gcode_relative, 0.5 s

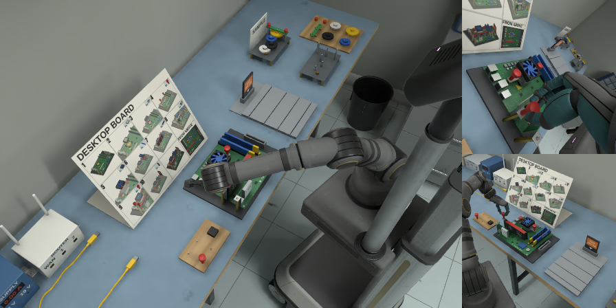R 345 370 124, 0 0 -100, 57 -82 0, 14, tips 12 24 104, 20 51 105, 6 52 105. Base. Camera -177 807 1157, 45 -41 -79, -67 -74 0

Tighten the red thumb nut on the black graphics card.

G91 G1 X1.5 Y0.0 Z-0.5 A-0.1 B0.0 C47.7 S20.9
M100 (thumb) -2.8 -13.0 3.0
M100 (index) 1.1 6.9 1.1
M100 (middle) 0.0 7.0 1.3
